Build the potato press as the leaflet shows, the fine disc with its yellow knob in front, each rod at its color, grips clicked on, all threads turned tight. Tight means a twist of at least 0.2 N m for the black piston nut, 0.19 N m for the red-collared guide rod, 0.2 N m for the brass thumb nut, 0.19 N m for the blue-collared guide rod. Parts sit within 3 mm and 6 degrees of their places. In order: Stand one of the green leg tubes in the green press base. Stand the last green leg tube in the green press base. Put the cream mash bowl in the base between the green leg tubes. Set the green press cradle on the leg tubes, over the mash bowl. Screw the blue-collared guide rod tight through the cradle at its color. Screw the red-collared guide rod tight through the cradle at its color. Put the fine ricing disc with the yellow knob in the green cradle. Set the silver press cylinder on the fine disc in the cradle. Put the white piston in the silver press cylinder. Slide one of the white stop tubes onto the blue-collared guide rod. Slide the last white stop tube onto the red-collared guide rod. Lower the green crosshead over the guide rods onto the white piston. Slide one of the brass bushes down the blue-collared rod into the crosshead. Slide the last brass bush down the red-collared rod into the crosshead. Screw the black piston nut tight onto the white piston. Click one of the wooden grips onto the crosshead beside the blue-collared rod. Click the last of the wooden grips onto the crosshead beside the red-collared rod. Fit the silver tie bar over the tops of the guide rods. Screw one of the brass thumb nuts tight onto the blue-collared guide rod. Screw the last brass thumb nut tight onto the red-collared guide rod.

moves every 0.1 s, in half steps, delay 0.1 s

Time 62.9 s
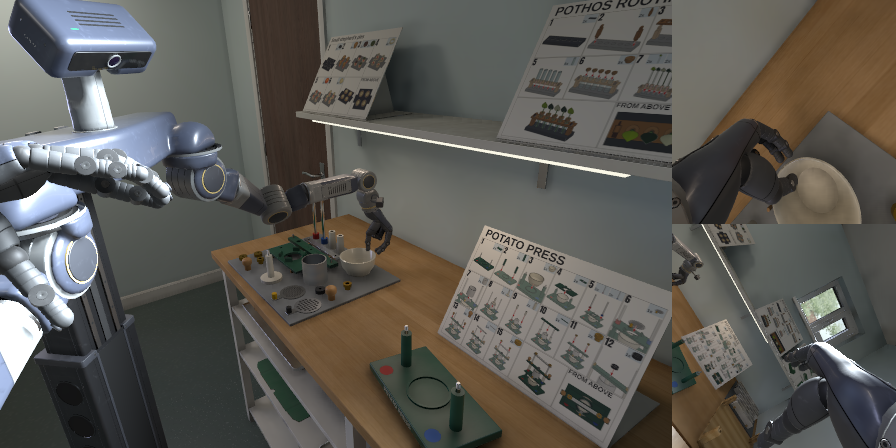C521 R452532327570571511548442566096t515488623i521606624m504606625r487607622l472604602e398585305 L522648566463592486413460470022t515472624i524435626m506434625r490460566l479461560e447593535

L498524499
L497512501
hold
L498498499
Lt500497500i500505499m500504500
Lt500496500i500506499
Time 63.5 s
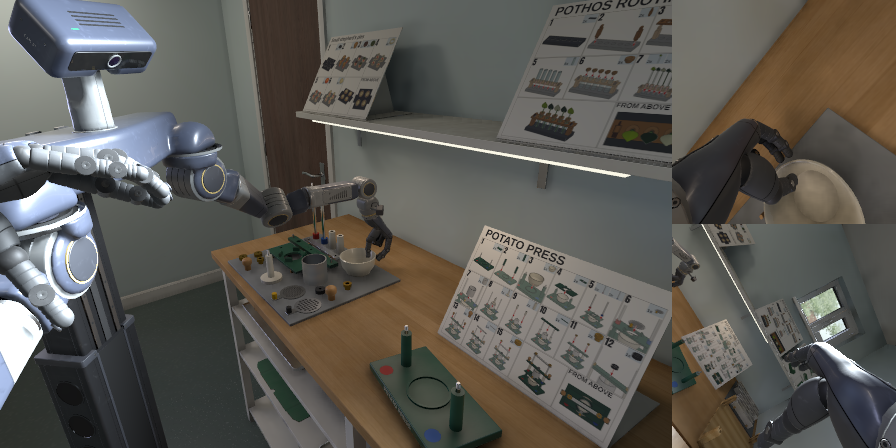C521 R452532327570571511548442566096t515488623i521606624m504606625r487607622l472604602e398585305 L522653566463592487413461469022t515472624i524435626m506434625r490460566l479461560e448595533

Li500505500m500504500
Lt500497500i500504500m500504500
Lt500497500i500504500m500504500
Lt500497500i500505500m500504500
Lt500497500i500504500m500505500
